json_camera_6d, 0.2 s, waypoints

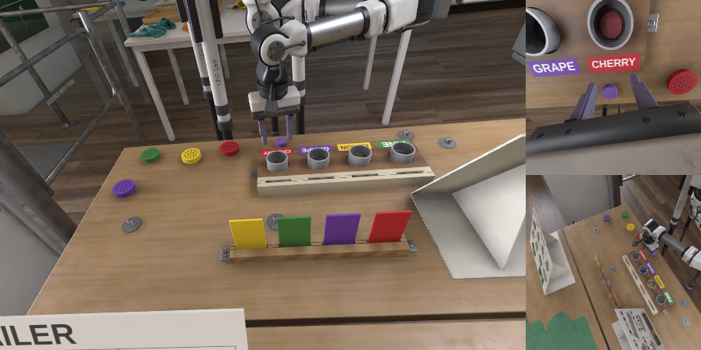R 36 -97 714, 10 72 69, -98 17 -4, 54. Base. Camera 478, -9 -72 -68
{"arm": {"position": [0.036, -0.097, 0.714], "rotation": [0.151, 0.675, -0.723, -0.984, 0.174, -0.043], "gripper": 0.054}, "base": [0.000, 0.000, 0.000]}

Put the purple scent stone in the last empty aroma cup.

{"arm": {"position": [0.036, -0.100, 0.714], "rotation": [0.151, 0.673, -0.725, -0.984, 0.173, -0.044], "gripper": 0.054}, "base": [-0.024, 0.018, 0.000]}
